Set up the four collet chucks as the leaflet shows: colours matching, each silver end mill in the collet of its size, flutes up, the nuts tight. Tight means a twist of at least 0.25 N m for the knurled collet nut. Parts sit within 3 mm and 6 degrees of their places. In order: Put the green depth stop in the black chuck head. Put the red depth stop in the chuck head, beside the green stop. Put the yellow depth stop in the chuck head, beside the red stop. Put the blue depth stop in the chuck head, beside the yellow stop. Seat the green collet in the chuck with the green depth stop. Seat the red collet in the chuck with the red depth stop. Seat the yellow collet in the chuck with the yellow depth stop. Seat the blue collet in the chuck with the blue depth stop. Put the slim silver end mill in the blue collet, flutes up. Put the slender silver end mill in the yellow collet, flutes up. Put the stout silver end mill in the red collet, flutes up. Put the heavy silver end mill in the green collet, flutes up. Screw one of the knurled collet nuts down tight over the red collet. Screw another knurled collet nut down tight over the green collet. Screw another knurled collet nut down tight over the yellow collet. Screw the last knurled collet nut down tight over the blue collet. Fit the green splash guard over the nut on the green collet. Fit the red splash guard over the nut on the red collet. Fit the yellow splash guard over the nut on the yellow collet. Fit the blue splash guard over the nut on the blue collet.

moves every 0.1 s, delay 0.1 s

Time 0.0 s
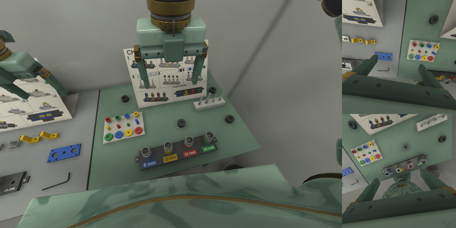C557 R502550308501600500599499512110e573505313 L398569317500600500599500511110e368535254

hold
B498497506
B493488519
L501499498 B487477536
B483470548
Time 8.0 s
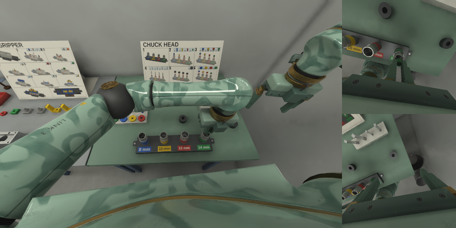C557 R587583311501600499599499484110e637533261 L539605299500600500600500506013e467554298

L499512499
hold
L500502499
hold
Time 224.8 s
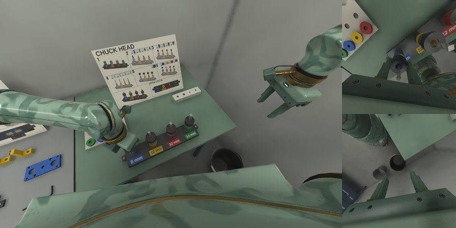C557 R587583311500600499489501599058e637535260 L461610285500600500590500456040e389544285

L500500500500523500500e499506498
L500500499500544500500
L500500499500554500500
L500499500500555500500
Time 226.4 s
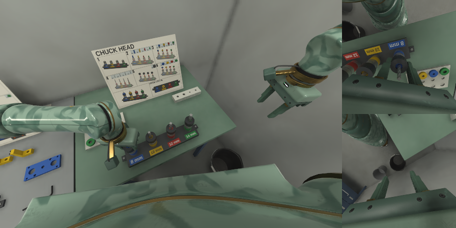C557 R587583311500600499489501599058e637535260 L461610285500600500401500515040e388556280

L500499500500555500500e501511496
L501499500500554500500
L501499500500545500500
L501499500500535500500
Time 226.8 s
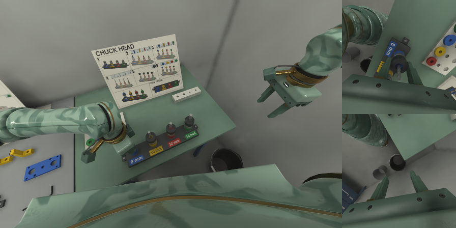C557 R587583311500600499489501599058e637535260 L461610285500600500443500583040e389560279

L501499500500531500500
L501499500500529500500
L501499500500519500500
L500499500
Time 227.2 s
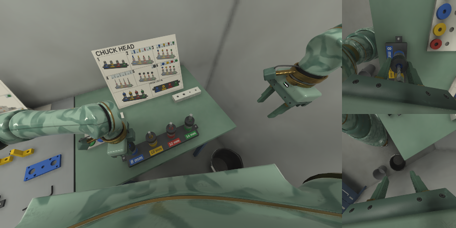C557 R587583311500600499489501599058e637535260 L461610285500600500486500599041e389562278

hold
hold
L500499499500502500517
hold
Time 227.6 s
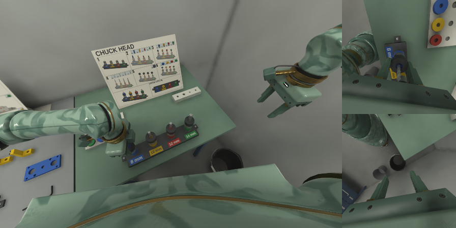C557 R587583311500600499489501599058e637535260 L461610285500600500491500600041e389562278

hold
hold
L500494500
L500483500
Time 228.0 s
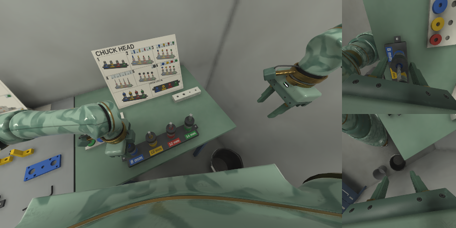C557 R587583311500600499489501599058e637535260 L461610285500600500493500600058e389562278

L500472500
L500466500501500500500
L493471501501498500492
L481484504500494500500
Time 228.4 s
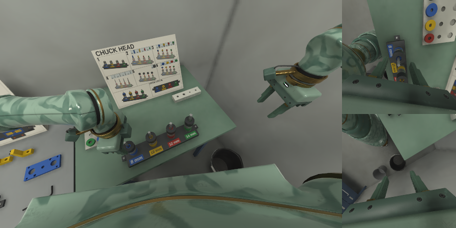C557 R587583311500600499489501599058e637535260 L461598286500600502493498600056e389553282

L468498507499489500500
L458510509499486500500
L452516510500484500500
L451518510500484500500
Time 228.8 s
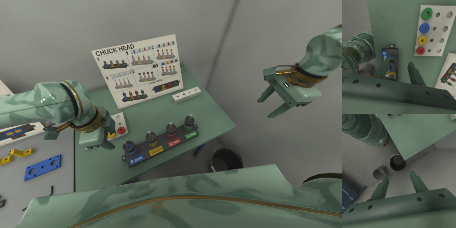C557 R587583311500600499489501599058e637535260 L446599289501600500476500597050e378550271

L453519511500484501500
L454521510500484501500
L454524510500483500500
L455526510501483500500
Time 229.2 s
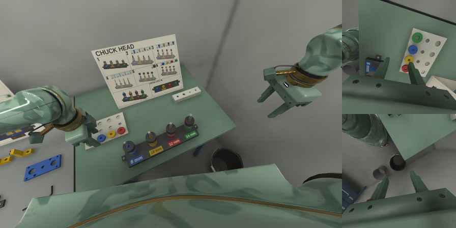C557 R587583311500600499489501599058e637535260 L426608294501600500453500588050e368550252

L459528509501484501500
L464530508501485501500
L475527505501488500500
L487521503500492500500
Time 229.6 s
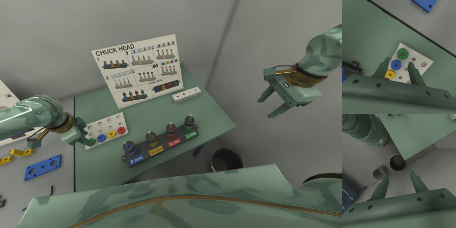C557 R587583311500600499489501599058e637535260 L409620298500600500434500575050e366550242

L495513501500496500500
L499505500501498500500
hold
L501499500
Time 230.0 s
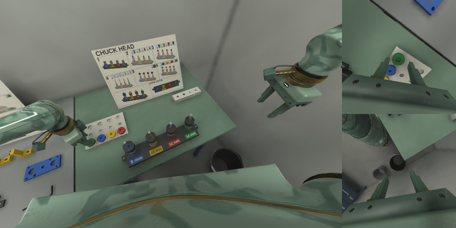C557 R587583311500600499489501599058e637535260 L407625298501600501429500571050e366551241

L501500500
L501503499
L501510498
L501513498
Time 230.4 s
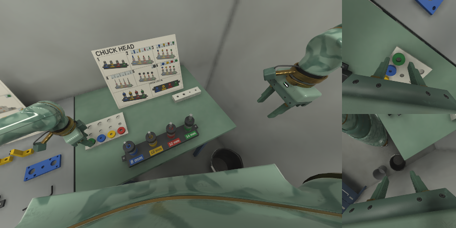C557 R587583311500600499489501599058e637535260 L407626298501600501429500571050e366551241

L500512499
L500507499
hold
hold
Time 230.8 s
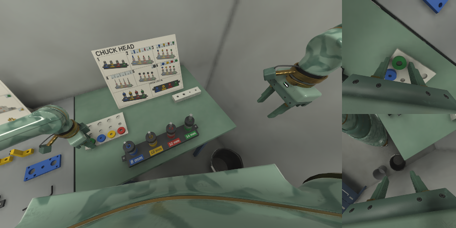C557 R587583311500600499489501599058e637535260 L407630298501600501429500571050e366553241

L500500500500500500481
hold
hold
hold
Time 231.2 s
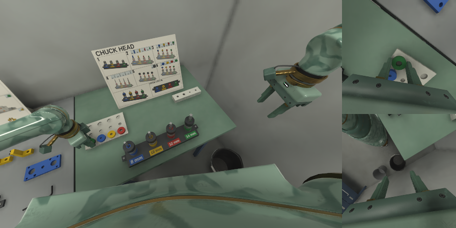C557 R587583311500600499489501599058e637535260 L407630298501600501429500571037e366553241

L501497500
L503487500
L507476500499500500490
L519467502
L532464504
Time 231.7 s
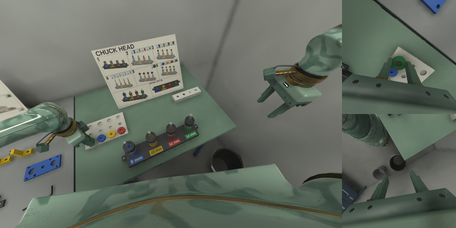C557 R587583311500600499489501599058e637535260 L409625298501600501429500571037e366552241

L541467505
L546472505
L548476506
L549478506
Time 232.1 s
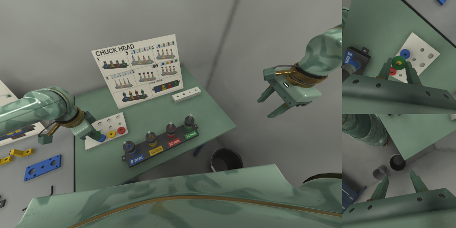C557 R587583311500600499489501599058e637535260 L425611300500600500429500571037e369553253

L551480506
L552482505
L552484506
L552485506
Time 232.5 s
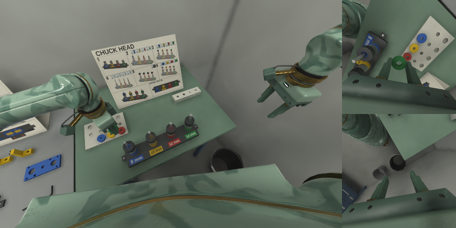C557 R587583311501600499489501599058e637535260 L447602302500600500430500571037e380553273

L551486506
L552486505
L553487505
L553489505
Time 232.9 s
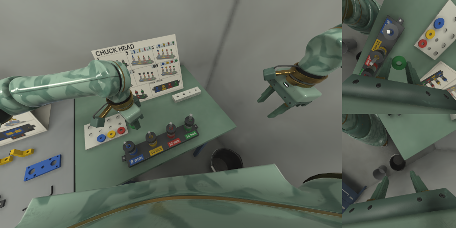C557 R587583311501600499489501599058e637535260 L469596304500600500429500571037e398548291

L553490506
L553490506501500499500
L553492506e550496514
L553493506e551499510
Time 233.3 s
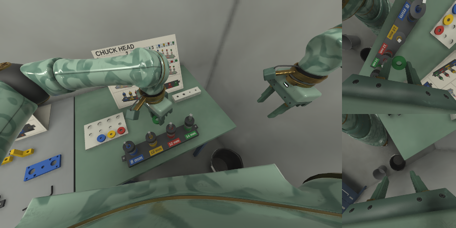C557 R587583311501600499489501599058e637535260 L492592307499600500430500571037e420543301

L551496506
L546499506
L533502504
L519505502
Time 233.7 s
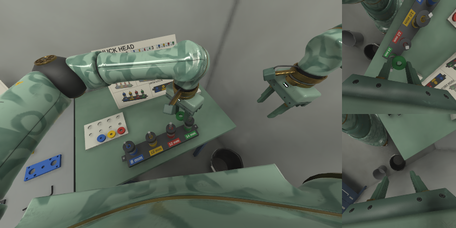C557 R587583311500600499489501599058e637535260 L513590309499600500429500571037e441542305

L508504501
hold
hold
hold
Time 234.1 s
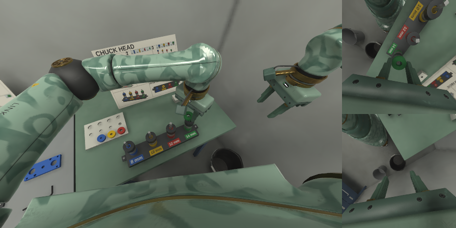C557 R587583311500600499489501599058e637535260 L519592309500600500430500571037e447543304

hold
hold
L498500499
hold
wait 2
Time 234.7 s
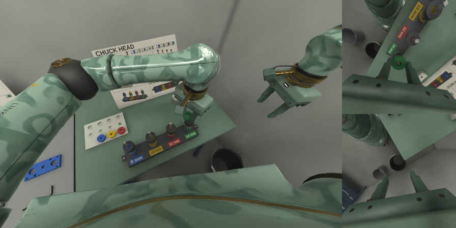C557 R587583311500600499489501599058e637535260 L518592309500600500429500571037e446544304

L506501506
L511503512
L510506511
L505509506
